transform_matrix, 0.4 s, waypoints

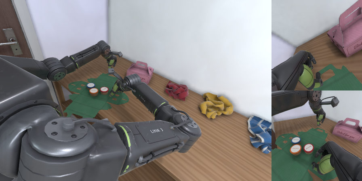R 486 6 46, -24 45 -86, 91 41 -4, 7, tips 16 30 123, 16 62 124, 6 44 73, -10 40 65, -21 40 58. L 723 167 48, 4 2 -100, -98 -20 -4, 18, tips 17 -24 106, 17 -70 108, 6 -44 75, -10 -40 66, -21 -39 59. Base. Camera -2 -341 540, 73 30 -61, 46 -88 12
right matrix: -0.333 0.913 -0.236 0.486 0.792 0.407 0.455 0.006 0.511 -0.036 -0.859 0.046; gripper: 0.007; thumb: 0.016 0.030 0.123; index: 0.016 0.062 0.124; middle: 0.006 0.044 0.073; ring: -0.010 0.040 0.065; little: -0.021 0.040 0.058
left matrix: 0.204 -0.978 0.038 0.723 -0.979 -0.203 0.017 0.167 -0.009 -0.041 -0.999 0.048; gripper: 0.018; thumb: 0.017 -0.024 0.106; index: 0.017 -0.070 0.108; middle: 0.006 -0.044 0.075; ring: -0.010 -0.040 0.066; little: -0.021 -0.039 0.059
base: 0.000 0.000 0.000

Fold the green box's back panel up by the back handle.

right matrix: -0.322 0.914 -0.246 0.487 0.782 0.404 0.474 0.004 0.533 -0.040 -0.845 0.046; gripper: 0.012; thumb: 0.016 0.028 0.124; index: 0.015 0.067 0.125; middle: 0.006 0.044 0.074; ring: -0.010 0.040 0.066; little: -0.021 0.039 0.059
left matrix: 0.211 -0.976 0.048 0.728 -0.977 -0.211 0.015 0.162 -0.004 -0.050 -0.999 0.029; gripper: 0.019; middle: 0.006 -0.043 0.074; ring: -0.009 -0.040 0.066
